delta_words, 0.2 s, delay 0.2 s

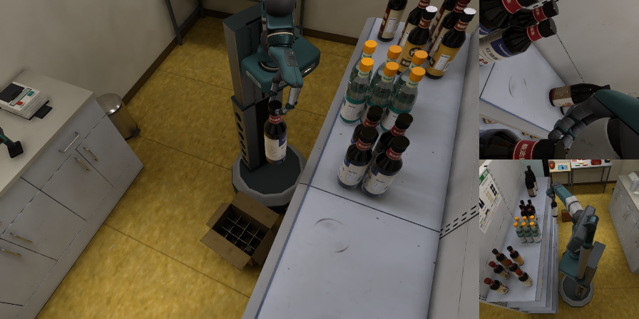R 37 587 526, -41 87 -29, 51 -5 -86, 25, tips 16 28 124, 22 67 125, 5 69 125. Base. Camera 2104, -8 85 53, 100 10 0

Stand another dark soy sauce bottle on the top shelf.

R right 70 up 2 away 1 ccw 7 close 15t502529489i498480492m500492497 B500500500
